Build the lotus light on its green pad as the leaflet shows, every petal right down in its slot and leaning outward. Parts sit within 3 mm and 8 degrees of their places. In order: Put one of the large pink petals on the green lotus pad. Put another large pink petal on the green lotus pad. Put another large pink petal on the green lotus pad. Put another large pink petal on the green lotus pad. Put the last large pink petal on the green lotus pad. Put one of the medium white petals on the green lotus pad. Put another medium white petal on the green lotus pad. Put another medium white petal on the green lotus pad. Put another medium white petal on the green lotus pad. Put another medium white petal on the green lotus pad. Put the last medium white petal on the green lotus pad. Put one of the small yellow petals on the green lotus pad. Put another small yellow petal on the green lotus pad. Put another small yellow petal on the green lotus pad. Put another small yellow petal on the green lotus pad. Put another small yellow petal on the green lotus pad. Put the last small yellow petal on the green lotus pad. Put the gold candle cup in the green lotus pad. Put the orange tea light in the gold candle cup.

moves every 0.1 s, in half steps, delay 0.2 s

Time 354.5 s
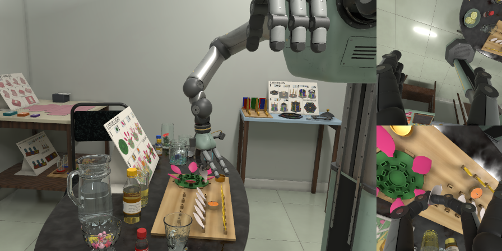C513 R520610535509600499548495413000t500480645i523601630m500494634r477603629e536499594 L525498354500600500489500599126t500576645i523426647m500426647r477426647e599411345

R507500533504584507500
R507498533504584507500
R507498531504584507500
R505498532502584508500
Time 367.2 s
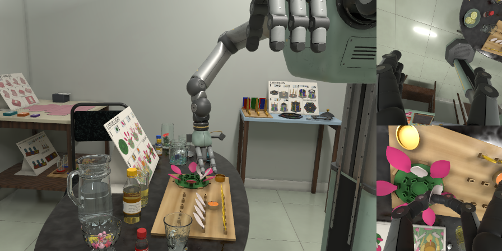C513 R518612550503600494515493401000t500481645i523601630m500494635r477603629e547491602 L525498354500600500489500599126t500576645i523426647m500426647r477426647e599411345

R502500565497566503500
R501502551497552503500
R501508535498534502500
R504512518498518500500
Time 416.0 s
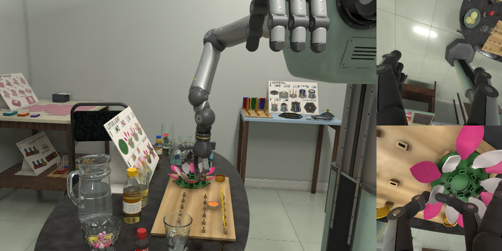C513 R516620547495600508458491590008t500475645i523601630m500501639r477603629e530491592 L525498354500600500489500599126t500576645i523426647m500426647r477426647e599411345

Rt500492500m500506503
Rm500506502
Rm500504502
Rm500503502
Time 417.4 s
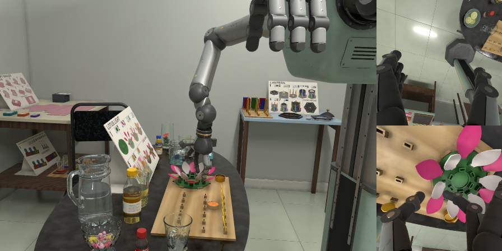C513 R517615546495600508458491590032t500464645i523601630m500514646r477603629e530490593 L525498354500600500489500599126t500576645i523426647m500426647r477426647e599411345

R512466487498532498500e512500508
R513482483497548497500
R518492478497566495500
R521496473496576493500
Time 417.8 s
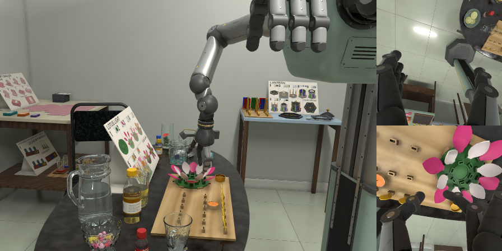C513 R519607543497600507475493596033t500464645i523601630m500514646r477603629e533487595 L525498354500600500489500599126t500576645i523426647m500426647r477426647e599411345

R524500470498582492500
R522500471500582492500
R522500471502584491500e482512483
R523500473504584491500e482510483
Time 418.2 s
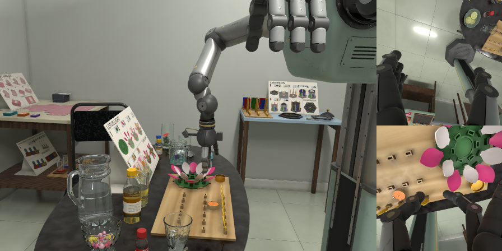C513 R523607537507600505531494595033t500464645i523601630m500514646r477603629e531490593 L525498354500600500489500599126t500576645i523426647m500426647r477426647e599411345

R522500471506584491500
R524500470508582490500
R525500472510582490500
R523502473510580490500
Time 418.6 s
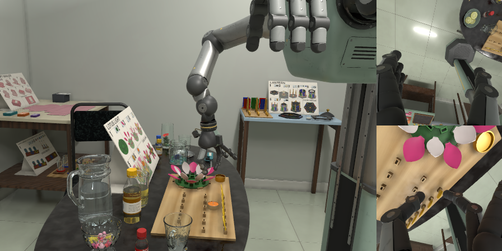C513 R528607530516599502580486558033t500464645i523601630m500514646r477603629e528493590 L525498354500600500489500599126t500576645i523426647m500426647r477426647e599411345

R519512475510570490500
R516522480510556492500
R514526487507538494500
R511524494503522495500e493512487
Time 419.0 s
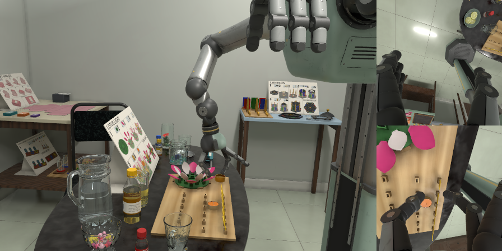C513 R532609525524597499597476506033t500464645i523601630m500514646r477603629e526497587 L525498354500600500489500599126t500576645i523426647m500426647r477426647e599411345

R508516498502510498500
R504510501
hold
R502500500
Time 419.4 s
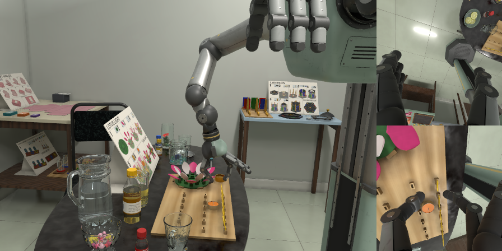C513 R534613523526596498596474490033t500464645i523601630m500514646r477603629e525500584 L525498354500600500489500599126t500576645i523426647m500426647r477426647e599411345

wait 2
R500502502t500502500i500501499m500502500
R500508502498500500500t500505500
R502516502t500509500
R506524501t500511500
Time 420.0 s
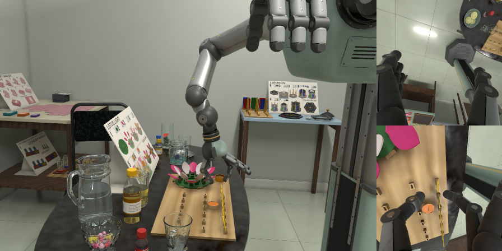C513 R534614523526596498596474491033t500464645i523601630m500515646r477603629e525501584 L525498354500600500489500599126t500576645i523426647m500426647r477426647e599411345

R508524500t500512500
R508522500
R504516501t500505499i500501499m500490497r500498502
R502510502t500501500i500502498m500501500r500500499
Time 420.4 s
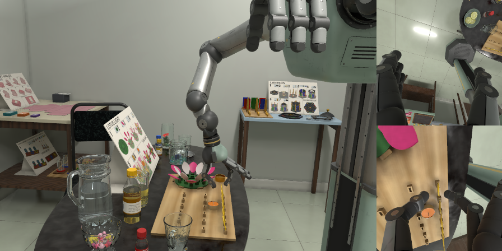C513 R535619523526596497596473491025t500474645i523601631m500516646r477603629e526503583 L525498354500600500489500599126t500576645i523426647m500426647r477426647e599411345

R502504502t500503500m500501500r500500499
Rt500504499i500502498m500497499r500500499
R502500500t500512496i500499501m500484493r500497502
Rt500501500i500503498m500502501r500501500
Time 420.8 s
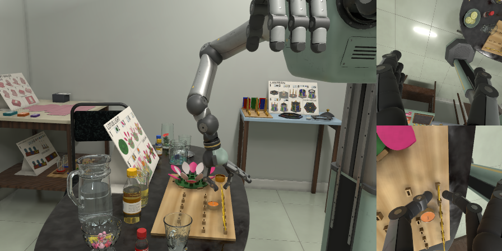C513 R535621523526596497596474491018t500478645i523600631m500514646r477601630e526505582 L525498354500600500489500599126t500576645i523426647m500426647r477426647e599411345

Rt500501500i500502498m500501501r500501500
Rt500502500i500499500m500500501r500498502
Ri500495504m500494498r500494505
Rt500498501i500504497m500502501r500501499
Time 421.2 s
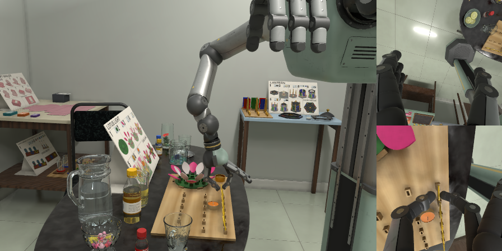C513 R536621523526596497596474491009t500484643i523600632m500510645r477602629e526505582 L525498354500600500489500599126t500576645i523426647m500426647r477426647e599411345

Rt500500502m500501503
Rt500501502m500501503r500504497
Rt500503501m500498501
Rt500505500m500495500
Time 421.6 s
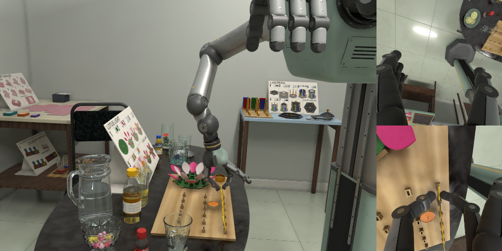C513 R536621523526596497596474491008t500484644i523598633m500510645r477601630e526505582 L525498354500600500489500599126t500576645i523426647m500426647r477426647e599411345

Rt500505500m500495500
Rt500505500
Rt500505500
Rt500502499m500495498
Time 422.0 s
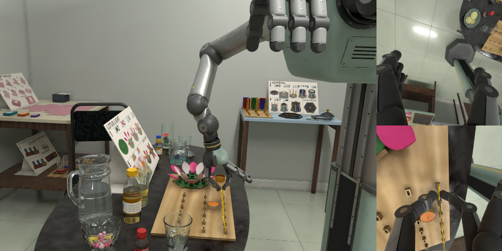C513 R536621523526596497596474491001t500488645i523601631m500506647r477603629e526505582 L525498354500600500489500599126t500576645i523426647m500426647r477426647e599411345

Rt500504498i500499501m500490495r500497503
Rt500505497i500495504m500488494r500493506
Rt500507497i500492506m500488495r500492506
R502498502i500492506m500489495r500493506
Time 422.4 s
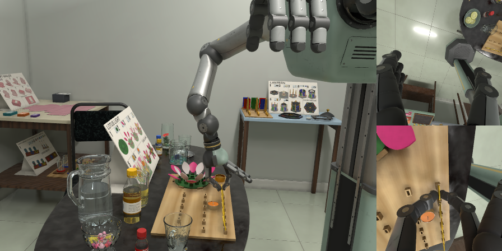C513 R536621523526596497596474491000t500489645i523601631m500505647r477602629e526505582 L525498354500600500489500599126t500576645i523426647m500426647r477426647e599411345

R502492500i500493505r500494505
R500486500i500493504r500493504
R500480502i500493504
R502474502i500493504
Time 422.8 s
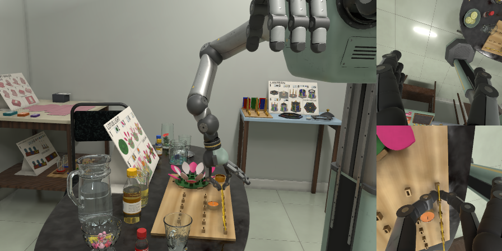C513 R536621523526596497596474491000t500490645i523592637m500504647r477595636e526505583 L525498354500600500489500599126t500576645i523426647m500426647r477426647e599411345

R500464502502508502500i500493504
R499458504507518503500
R496454511511534504500
R494456518513550505500i500497501
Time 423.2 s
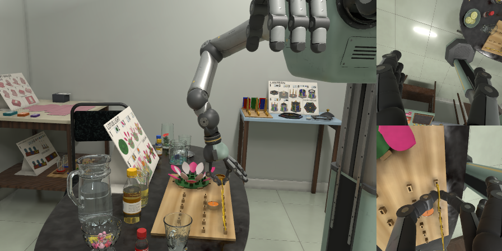C513 R535615523526597497596474488000t500490645i523584642m500504647r477584643e526502585 L525498354500600500489500599126t500576645i523426647m500426647r477426647e599411345

R490470521516566507500
R488486523518574508500e511488514
R489496525519578510500i500498501e510492510
R489498525519580510500
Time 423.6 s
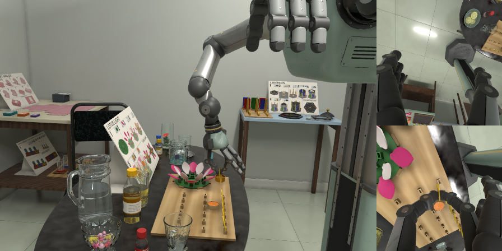C513 R533607527521598499586481452000t500490645i523579644m500504647r477584643e530497589 L525498354500600500489500599126t500576645i523426647m500426647r477426647e599411345

R491498524517580511500
R488498523515580511500
R489500525513580512500
R489500525511580514500
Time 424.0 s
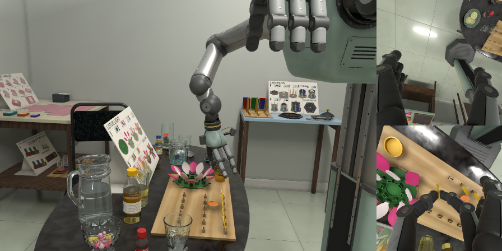C513 R530606532514599502544496410000t500490645i523578645m500504647r477584643e533496592 L525498354500600500489500599126t500576645i523426647m500426647r477426647e599411345

R489498525509580514500
R488498523507582515500e515490513
R489500525505582515500
R488498523505580515500
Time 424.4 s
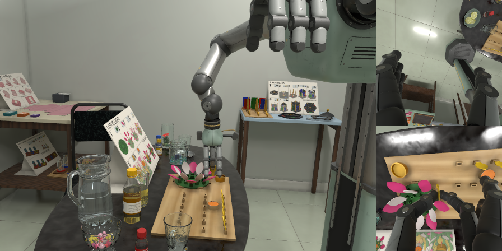C513 R527606537507600505485506401000t500490645i523578645m500504647r477584643e538496596 L525498354500600500489500599126t500576645i523426647m500426647r477426647e599411345

R489498525504582518500
R489500525502580518500
R489498525500580518500
R488498523497580517500
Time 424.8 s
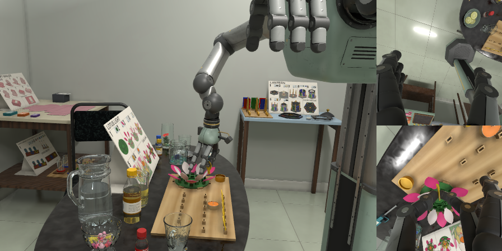C513 R524606543499600508430505429000t500490645i523577645m500504647r477584643e542494598 L525498354500600500489500599126t500576645i523426647m500426647r477426647e599411345

R488498523495580517500
R489500525496580519500e514490509
R491502524494580520500
R488506523494578520500
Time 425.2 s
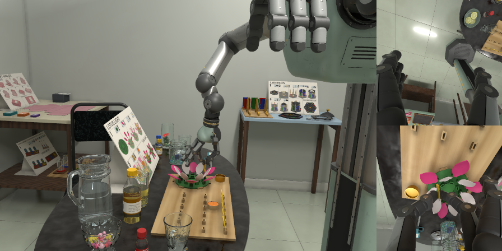C513 R521606548491599510402493483000t500490645i523577645m500504647r477584643e547493601 L525498354500600500489500599126t500576645i523426647m500426647r477426647e599411345

R490520521494568518500
R491532516493556516500
R497534513494538511500
R499526506497522507500
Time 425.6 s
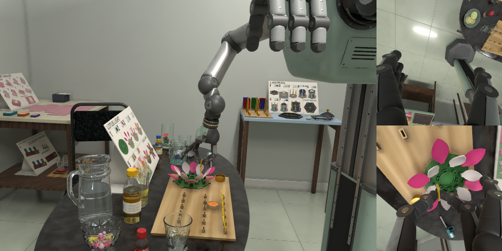C513 R518608553484598513410480538000t500490645i523577645m500504647r477584643e550492603 L525498354500600500489500599126t500576645i523426647m500426647r477426647e599411345

R500518502498510502500
R502510500
R502504500
hold
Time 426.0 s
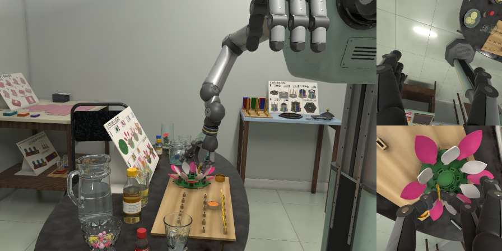C513 R517615555482597514421477557000t500490645i523577645m500504647r477584643e550495602 L525498355500600500489500599126t500576645i523426647m500426647r477426647e599411345

hold
R503502497501500504500
R503504497499500506500
R503504497
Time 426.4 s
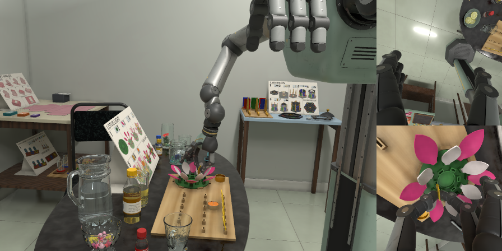C513 R517615555482597514421477557000t500490645i523577645m500504647r477584643e550495602 L525498354500600500489500599126t500576645i523426647m500426647r477426647e599411345

R502504500500500502500
R500504500
R500504500
R502506500
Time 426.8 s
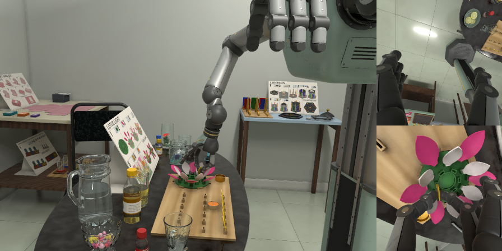C513 R517617554479597514422475557000t500490645i523577645m500504647r477584643e550496602 L525498354500600500489500599126t500576645i523426647m500426647r477426647e599411345

R502506502
R502504502
hold
hold
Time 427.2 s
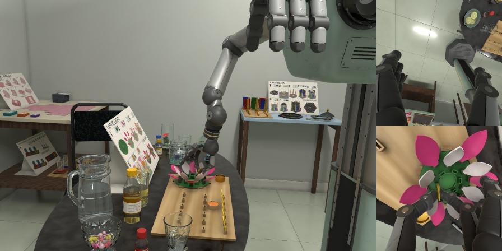C513 R517618554479597514422475557000t500490645i523577645m500504647r477584643e550496602 L525498354500600500489500599126t500576645i523426647m500426647r477426647e599411345

hold
R500500502
R500498502
R500494502
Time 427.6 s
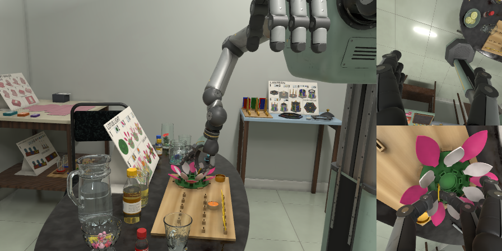C513 R517618554479597514422475557000t500490645i523577645m500504646r477584643e550497602 L525498354500600500489500599126t500576645i523426647m500426647r477426647e599411345

R502492502
R502492502
R500494500
hold
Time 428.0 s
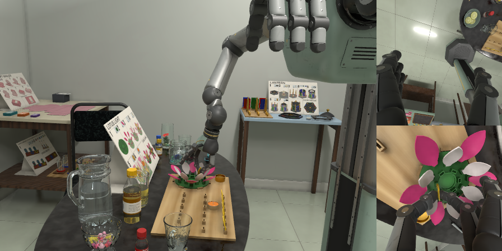C513 R517617554479597514422475557000t500490645i523577645m500504646r477584643e550496602 L525498354500600500489500599126t500576645i523426647m500426647r477426647e599411345

R502498498
R502498500
hold
hold
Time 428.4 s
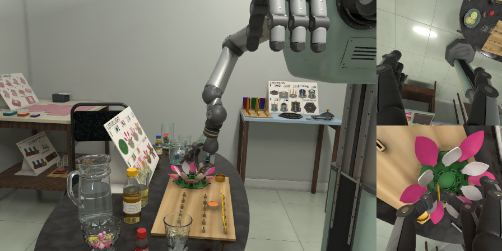C513 R517616554479597514422475557000t500490645i523577645m500504647r477584643e550496602 L525498354500600500489500599126t500576645i523426647m500426647r477426647e599411345

R502502500500498498500
R502504500501496496500
R500504500
R500506502
R502506502
R504506501
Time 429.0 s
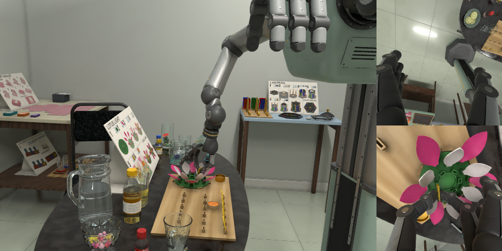C513 R517617554481597514420476555000t500490645i523577645m500504647r477584643e550496602 L525498354500600500489500599126t500576645i523426647m500426647r477426647e599411345

Rm500490496
hold
hold
R500502500
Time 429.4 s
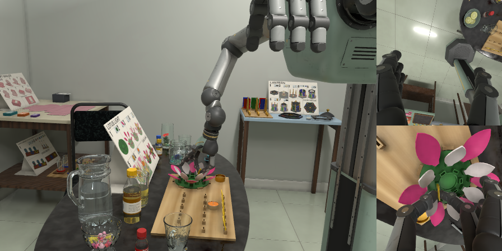C513 R517618554481597514420476555000t500490645i523577645m500504647r477584643e550497601 L525498354500600500489500599126t500576645i523426647m500426647r477426647e599411345

R500508500
R502510500
R502508500
hold
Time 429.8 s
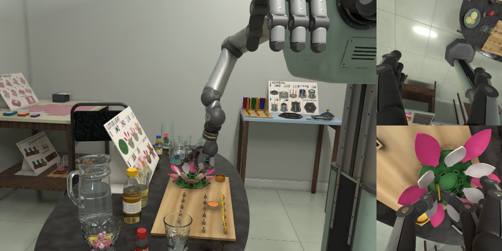C513 R517619554481597514420476555000t500490645i523577645m500504647r477584643e549497601 L525498354500600500489500599126t500576645i523426647m500426647r477426647e599411345

hold
Rt500505498m500493497r500504497
Rt500502499m500497499r500502499
Rt500499500m500501500r500501500
hold
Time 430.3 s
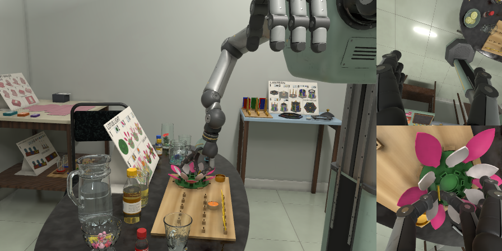C513 R517620554481597514420476555000t500490645i523577645m500504647r477583644e549498601 L525498354500600500489500599126t500576645i523426647m500426647r477426647e599411345

Rt500499500m500501500
Rt500499500m500501500
R502500500t500496500i500505498m500504500r500503498
Rt500492500i500511494m500509499r500508495
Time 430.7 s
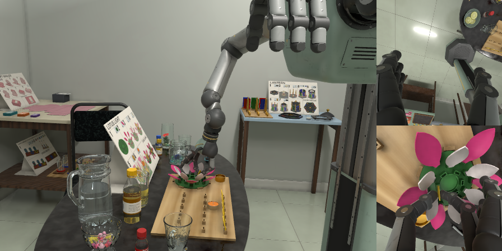C513 R517620554481597514420476555000t500488645i523577645m500506647r477584643e549498601 L525498354500600500489500599126t500576645i523426647m500426647r477426647e599411345

Rt500492500i500514492m500510500r500513491
Rt500495500i500517489m500508500r500513491
Rt500498500i500513491m500504500r500510492
Rt500501500i500511492r500507494
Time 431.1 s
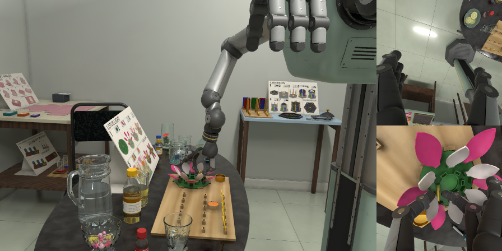C513 R517620554481597514420476555015t500482645i523588640m500514647r477593637e549498601 L525498354500600500489500599126t500576645i523426647m500426647r477426647e599411345

Rr500504497
Ri500504496r500504496
Rr500504496
R504490499i500501499r500503497
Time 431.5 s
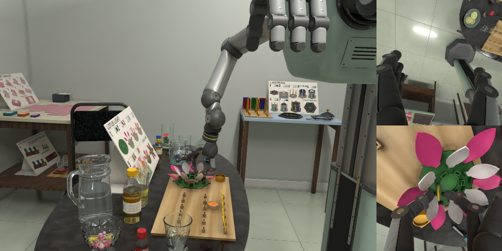C513 R517620554481597514420476555017t500482645i523601630m500516647r477599632e549498601 L525498354500600500489500599126t500576645i523426647m500426647r477426647e599411345

R506480499500498500500i500504496
R505470497502492500500i500504496
R506464491503484497500e497484503
R509466484504470491500i500504496e490486500
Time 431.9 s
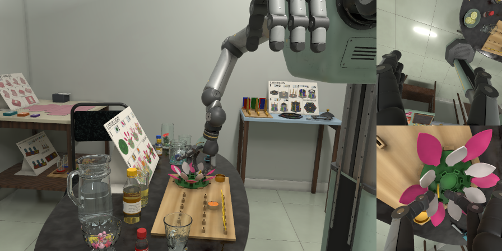C513 R518618554481597514419476554017t500482645i523600631m500516647r477602629e550497601 L525498354500600500489500599126t500576645i523426647m500426647r477426647e599411345

R510474479505454487500i500504496e485492495
R511486473508436482500i500504496
R510494469508424480500
R511498467508420480500
